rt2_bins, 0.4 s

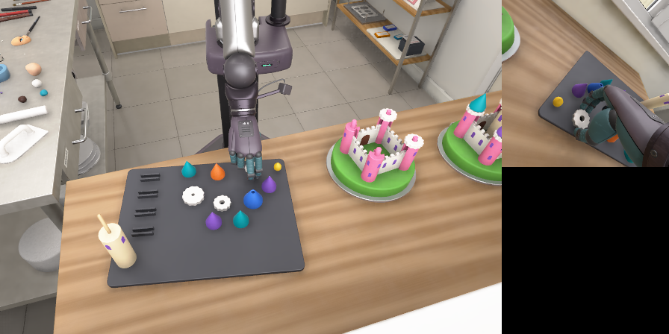R 570 0 24, 0 0 -100, 100 0 0, 38, tips 15 17 125, 24 71 126, 6 69 125, -10 40 66, -22 39 59. Camera 1131 -51 678, -65 5 -76, 9 100 -1

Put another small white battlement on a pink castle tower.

0 128 128 128 128 128 128 199 128 131 128 128 126 127 128 127 128 128 128 128 128 128 128
